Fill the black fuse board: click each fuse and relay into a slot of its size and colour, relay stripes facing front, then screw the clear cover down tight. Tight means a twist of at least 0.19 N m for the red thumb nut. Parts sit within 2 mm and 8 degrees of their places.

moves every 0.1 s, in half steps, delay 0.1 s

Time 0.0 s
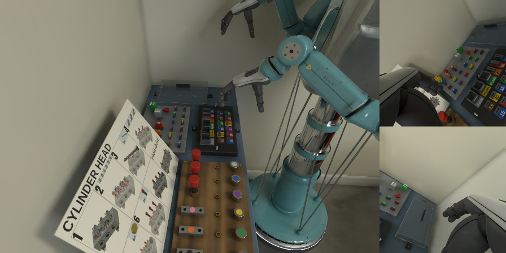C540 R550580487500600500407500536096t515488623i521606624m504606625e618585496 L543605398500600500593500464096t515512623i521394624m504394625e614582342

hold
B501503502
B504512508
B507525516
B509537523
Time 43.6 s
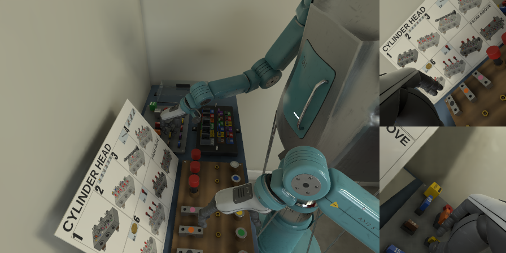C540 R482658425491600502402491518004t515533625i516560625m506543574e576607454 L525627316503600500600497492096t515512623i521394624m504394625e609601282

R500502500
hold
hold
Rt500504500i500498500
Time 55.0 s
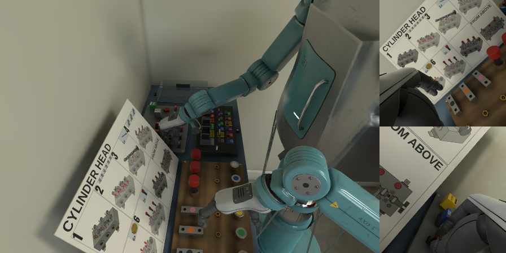C540 R481658413490600501402490518000t515537625i516554626m506543574e571606449 L525627316503600500600497492096t515512623i521394624m504394625e609601282

Rt501504499i501495498m500500499
Rt501509497i501491497m500500497
hold
Rt501510497i502490497m500500497
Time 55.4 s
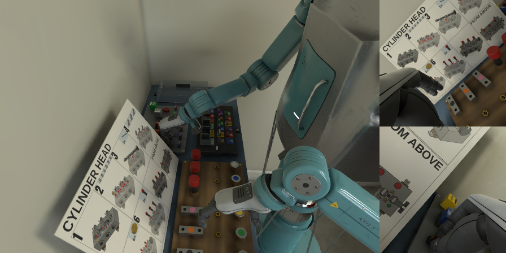C540 R481658413490600501402490518000t515538624i516553626m506543572e571606449 L525627316503600500600497492096t515512623i521394624m504394625e609601282

Rm500500497
Rm500500497
Rm500500497
R500496500
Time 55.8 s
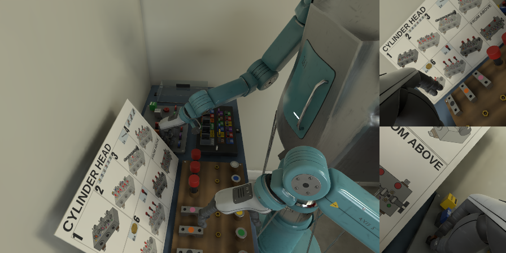C540 R481658413490600501402490518000t515538624i517553626m506543569e571606449 L525627316503600500600497492096t515512623i521394624m504394625e609601282

R500492500m500500497
R500488500e496496508
R500486500
R500490500m500501498
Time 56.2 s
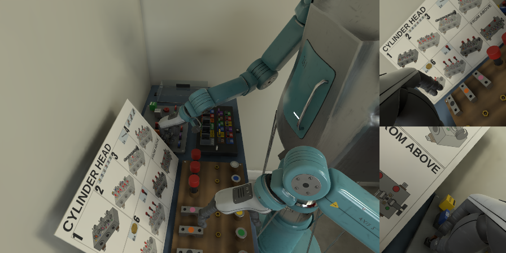C540 R481656413490600502402490518000t515538624i517553626m506543565e570605450 L525627316503600500600497492096t515512623i521394624m504394625e609601282

hold
hold
Rm500501498
R500498500
R500484500
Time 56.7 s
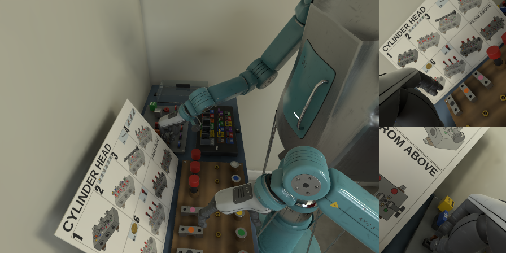C540 R481655413490600501402490518000t515538624i517553626m506545563e570605450 L525627316503600500600497492096t515512623i521394624m504394625e609601282

R503468501
R518454502
R541452503
R568470507
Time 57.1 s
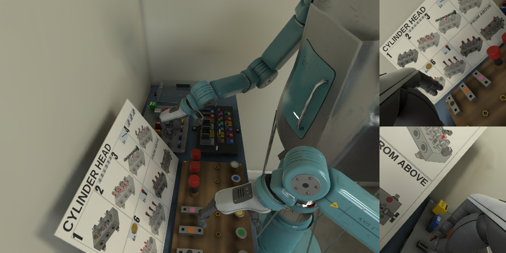C540 R485647413490600501402490518000t515538624i517553626m506545562e573606453 L525627316503600500600497492096t515512623i521394624m504394625e609601282

R588490508
R595500508e567512534
R595500508e567508534
R595502508e569504530
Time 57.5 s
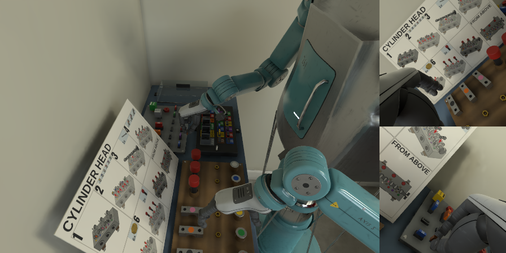C540 R505645415490599501402490518000t515538624i517553626m506545562e587609460 L525627316503600500600497492096t515512623i521394624m504394625e609601282

R595502508e571500529
R597502506t502510497
R592504507
R569520506
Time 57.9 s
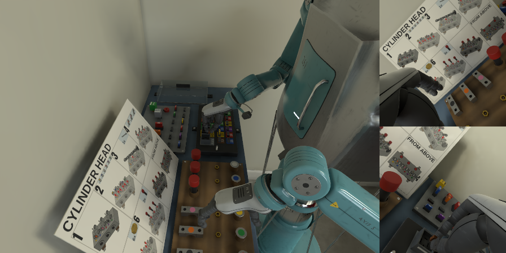C540 R523645416490599501402490518000t515538624i517553626m506545562e599609465 L525627316503600500600497492096t515512623i521394624m504394625e609601282

R544534504
R520534501
R507524500
R500512500
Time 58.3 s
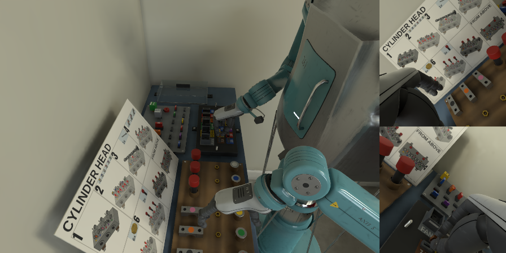C540 R531652417490600502402490518000t516538624i517553626m506545562e609607467 L525627316503600500600497492096t515512623i521394624m504394625e609601282

hold
hold
hold
R500504500t503514495i502487495m500500501
R500508500502500499500i502486494
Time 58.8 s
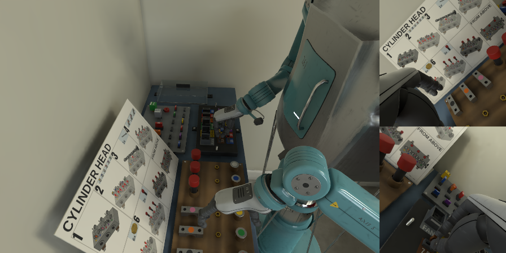C540 R531652417490600501402490518000t516538624i517553626m506545562e609607467 L525627316503600500600497492096t515512623i521394624m504394625e609601282

R500510500t503515494i502485494
R500510500
R500508500
hold
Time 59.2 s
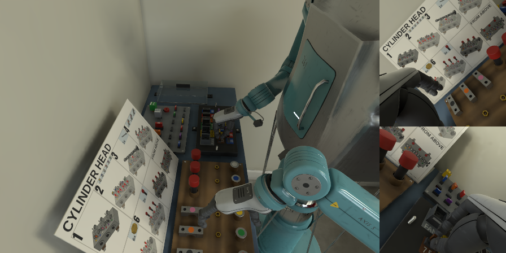C540 R531654417491600502402490518000t516539624i519554626m506545563e609607467 L525627316503600500600497492096t515512623i521394624m504394625e609601282

R501504502499500498500
hold
hold
R500506500t502517494i501479491
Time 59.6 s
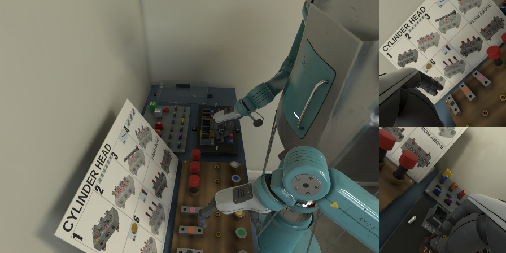C540 R531654417491600502402491518000t517539624i519554626m506545563e608607467 L525627316503600500600497492096t515512623i521394624m504394625e609601282

R503508501t504529486i505468482m500500501
R503512501t505537480i506460475
R504516502t506537479i507460474m500500499
R504520502m500500499e499498506
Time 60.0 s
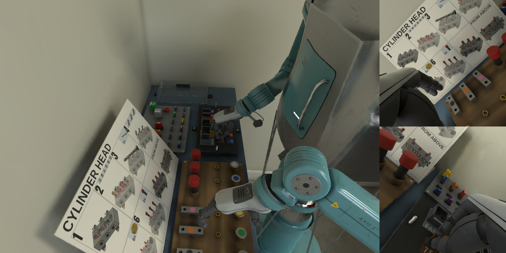C540 R531654416491600501402491518000t515541624i517553626m506545564e609607467 L525627316503600500600497492096t515512623i521394624m504394625e609601282

R505522504
R508526504i509461475
R507524503
R505524504t506536479i509460474
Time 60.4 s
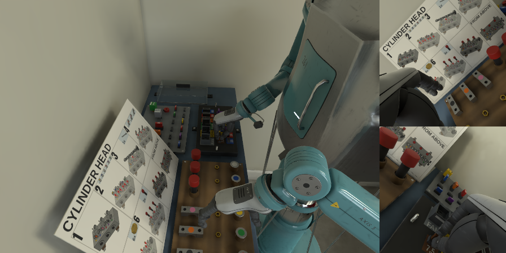C540 R532655416490599501402490518000t515541623i516554626m506545563e609607467 L525627316503600500600497492096t515512623i521394624m504394625e609601282

R505524504
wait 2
R502510503t503519492i504478490
R500498500t500499500i500499500
R500496500i500501500
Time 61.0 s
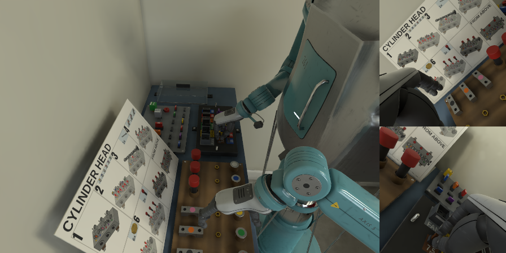C540 R532655416491600501402491518000t515541623i516555626m506545563e609607467 L525627316503600500600497492096t515512623i521394624m504394625e609601282

R500494500t500499500i500501500
R500484500t500499499i500501499
R497472502t500499499i499503499
R485460513t501495500i499508498m500499504
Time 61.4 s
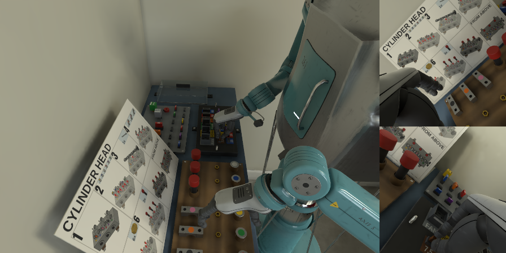C540 R531652417491600502402491518000t514538623i516555627m506545563e608607467 L525627316503600500600497492096t515512623i521394624m504394625e609601282

R469456529i499507498m500499506
R446470552t501496501i500505500m500499504
R428490569i500501501m500498505e455480543
R421500576m500499504e453476544
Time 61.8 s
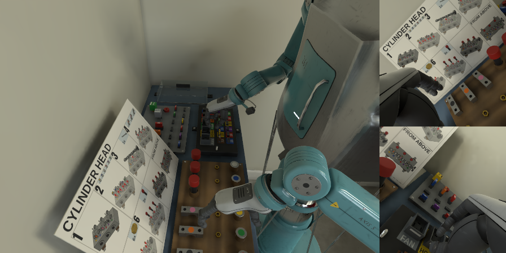C540 R521646426491600502402491518004t515533624i516562625m507543568e601605473 L525627316503600500600497492096t515512623i521394624m504394625e609601282

R419500577m500499504e457476539
R421500576e458476534
R421500576m500500502e457476529
R419500577m500501502e457476525
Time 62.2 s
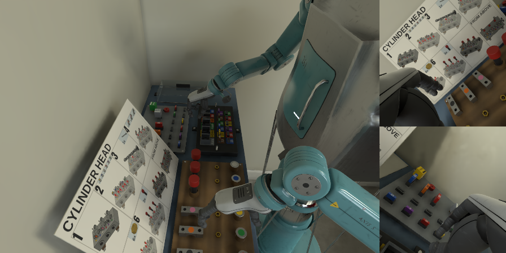C540 R504646443492600502402491518004t515533624i516561626m507542572e592600481 L525627316503600500600497492096t515512623i521394624m504394625e609601282

R421502576e456476521
R423510575
R429522566
R456542542
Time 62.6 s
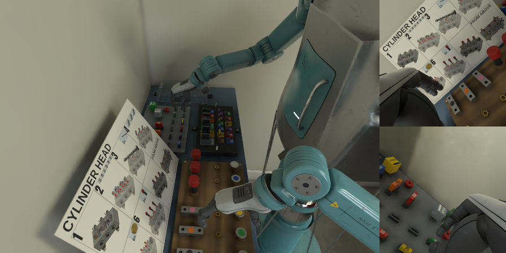C540 R487648459492600502402492518004t515533624i516561626m507543574e582595484 L525627316503600500600497492096t515512623i521394624m504394625e609601282

R482556517
R498548501
R502530499
R502516499
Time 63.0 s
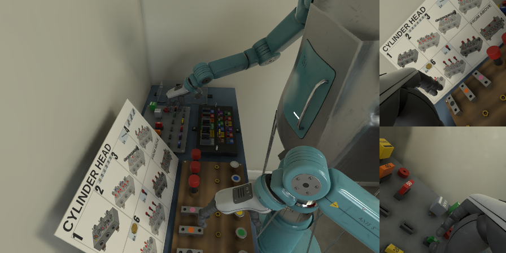C540 R485657461491600502402491518004t515533624i516561626m507543574e580597481 L525627316503600500600497492096t515512623i521394624m504394625e609601282

hold
hold
hold
Rt500504501i501494500
hold
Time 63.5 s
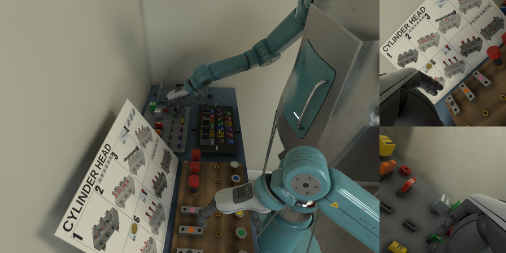C540 R485658461491600502402491518003t515533624i516560626m507543574e581597480 L525627316503600500600497492096t515512623i521394624m504394625e609601282

Rt500504500i501494500
Rt500506500i500494500
Rt500506500
Rt500502499i500497499
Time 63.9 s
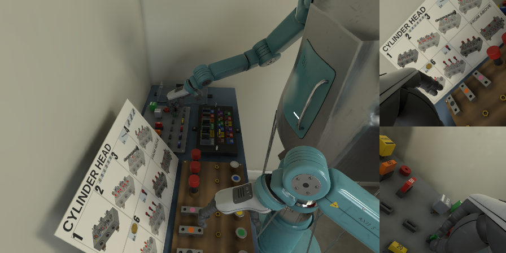C540 R485658461491600502402491518000t515537625i516555626m507543574e581597480 L525627316503600500600497492096t515512623i521394624m504394625e609601282

Rt500505497i501493497m500500499
Rt501509496i502489496m500500497
Ri502490496
Rm500500497
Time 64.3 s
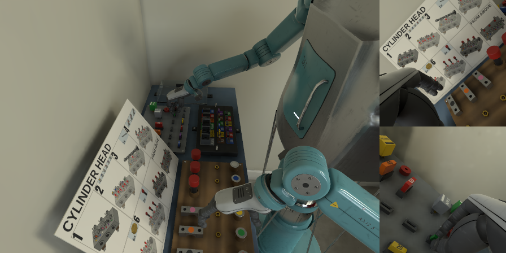C540 R485658461491600502402491518000t515538624i516553626m507544572e581597480 L525627316503600500600497492096t515512623i521394624m504394625e609601282

Rm500500497
Rm500500497
R500498500m500500497
R500494500
R500490500m500500497
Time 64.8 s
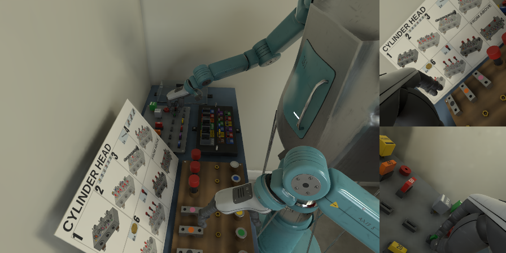C540 R485658461491600502402491518000t515538624i517553625m507544568e581597480 L525627316503600500600497492096t515512623i521394624m504394625e609601282

R500486500
R500488500
R500494500i501491497m500501497
R500498500
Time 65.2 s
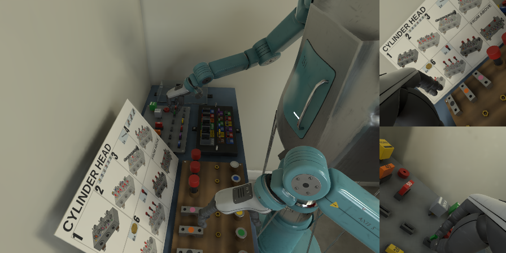C540 R485656461491600502402491518000t515538624i517553625m507544565e581597481 L525627316503600500600497492096t515512623i521394624m504394625e609601282

hold
hold
R500482500
R504462499
